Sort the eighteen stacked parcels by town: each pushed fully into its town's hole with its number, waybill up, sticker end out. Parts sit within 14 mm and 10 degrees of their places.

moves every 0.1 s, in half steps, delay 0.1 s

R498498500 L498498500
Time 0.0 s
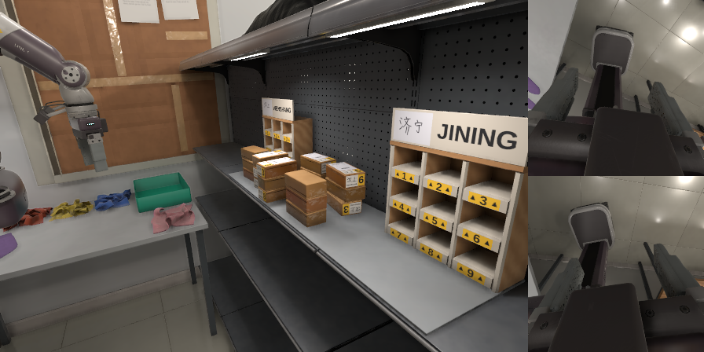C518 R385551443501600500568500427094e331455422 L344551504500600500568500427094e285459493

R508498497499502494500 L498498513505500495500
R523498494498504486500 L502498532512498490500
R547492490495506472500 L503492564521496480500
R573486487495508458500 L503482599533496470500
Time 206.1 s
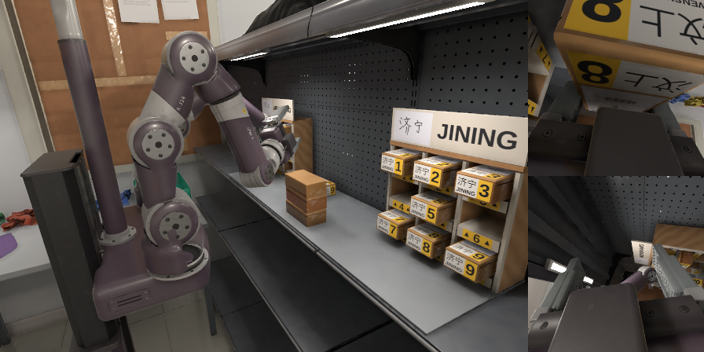C518 R517533463541467585533592520091e465491398 L481590575474583549412500453073e449507509

L500478443491510493500
L527490420493532493500e478462457
Re500500500 L557496405495556495500e483462446
L567500395498572500500
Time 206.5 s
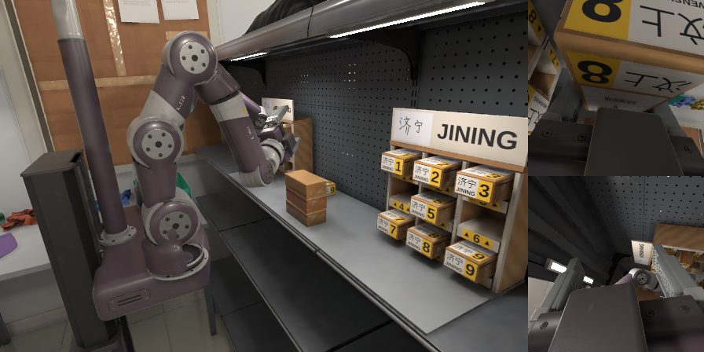C518 R517532463541467585533592520091e465491399 L484587562485586549405502468073e444499499

L566502387503582504500
L568502387505584503500
L572502390504580501500
L580502391504578499500
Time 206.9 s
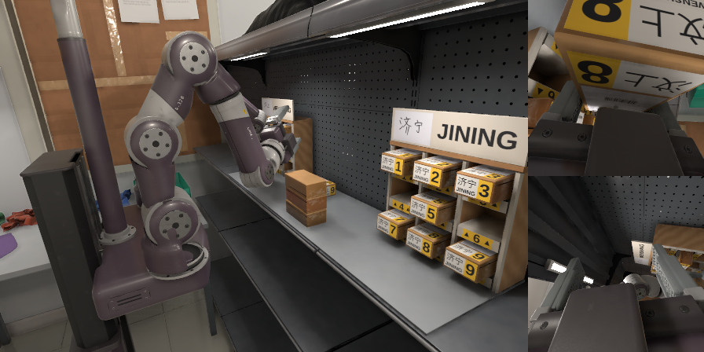C518 R517533462541467585533592520091e465491398 L499587539513584552403499526073e441495488

L585500392506576497500
L582500390505572495500
L576504389503568493500
L563516394499560494500
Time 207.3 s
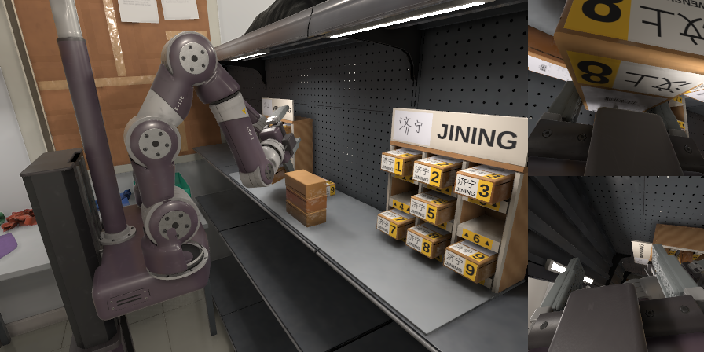C518 R517533462541467585533592520091e465491399 L517588517540582541430498572073e442495482

L547530398497552496500
L524538427496536501500
L503538459495520505500
L495524485497508505500
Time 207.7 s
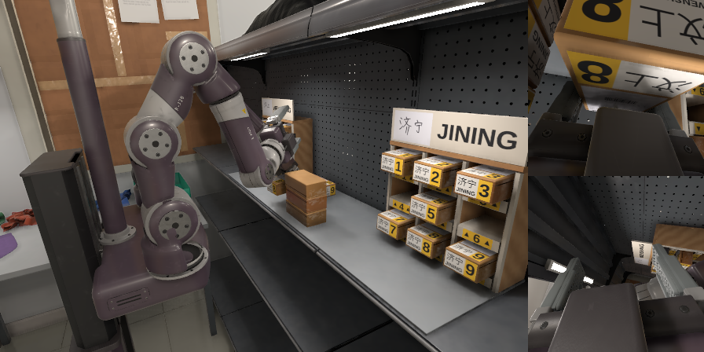C518 R517533462541467585533592520091e465491398 L526594499552582525456500590073e447498480

hold
L496500499
hold
hold
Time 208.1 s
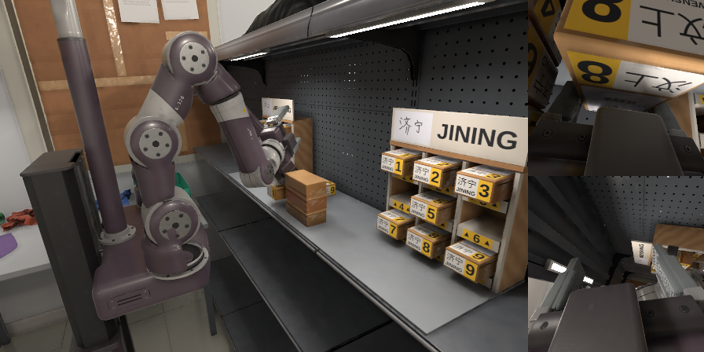C518 R517533462541467585533592520091e465491398 L525597498551583523458500591073e448499480

L498510498
L496524499
L496528501
L494526501
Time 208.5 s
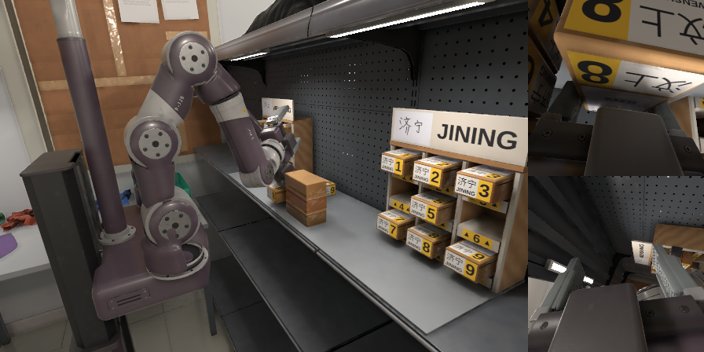C518 R517533462541467585533592520091e465491398 L525600498551583524458500591073e449502480

L496522499
L496514499
L498504498
L498500498498502500500
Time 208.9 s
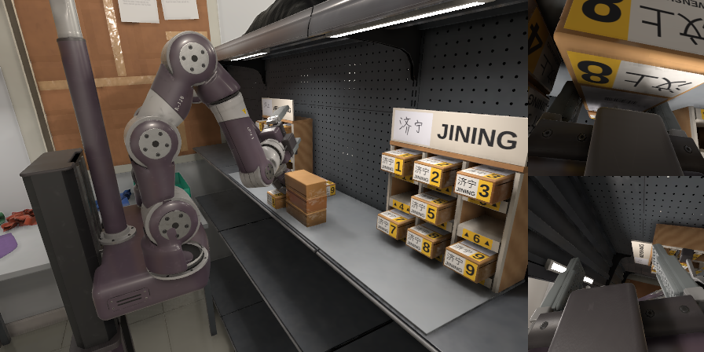C518 R517533462541467585533592520091e465491398 L525604498551583524458500591073e450505480

hold
hold
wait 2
L498498502
hold
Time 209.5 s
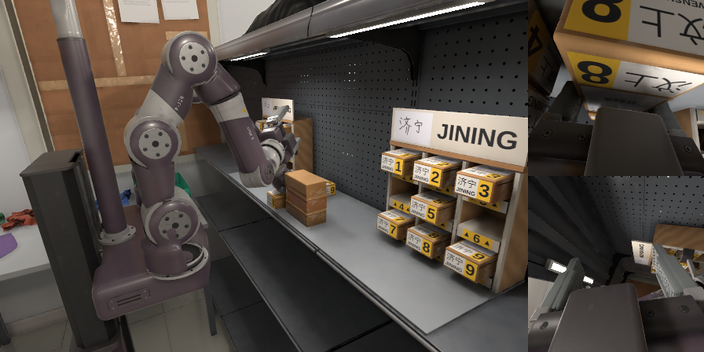C518 R517533462541467585533592520091e465491398 L525605498551583523459501591073e450505480

hold
L496500501
hold
hold
L498498500
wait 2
L498498498
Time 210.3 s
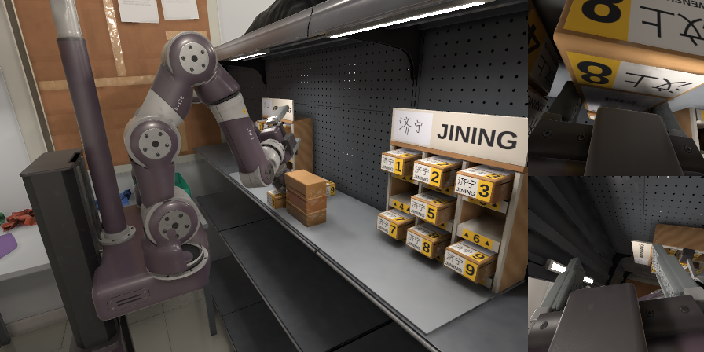C518 R517533462541467585533592520091e465491398 L525605498551583523459501591073e450505480

L498498498500500500511
hold
hold
hold
R500500500 L487482496
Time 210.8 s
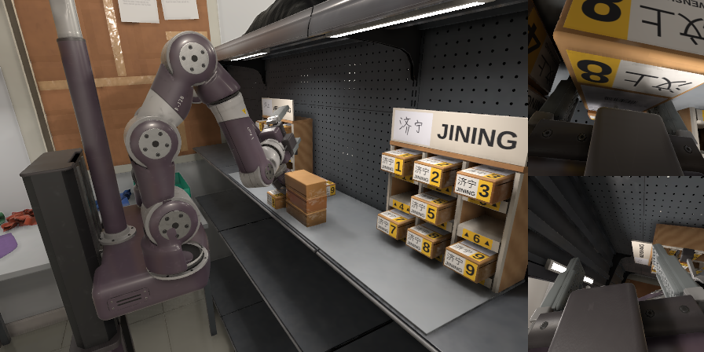C518 R517533462541467585533592520091e465491399 L525605498551583523459501591084e450505480

L478462490
L469448485
R498498498 L465444486
L470438491503498495500
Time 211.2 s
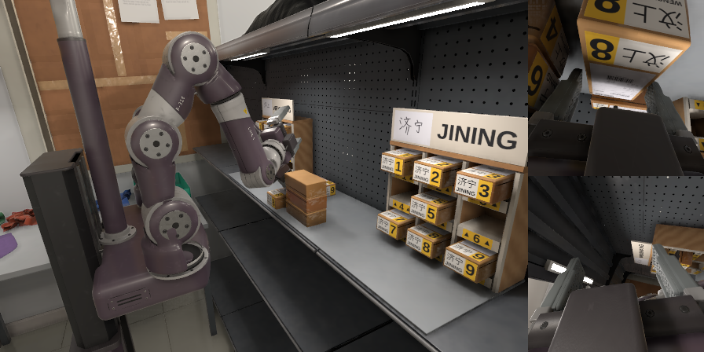C518 R517533462541467585533592520091e465491399 L520595496551583523459501591084e442496479

R496500503500500498500 L478428500505498491500
R489504516494496491500 L493410517507494484500
R480508534486492480500 L508392533508488476500
R465516557477488463500 L516384546507486472500
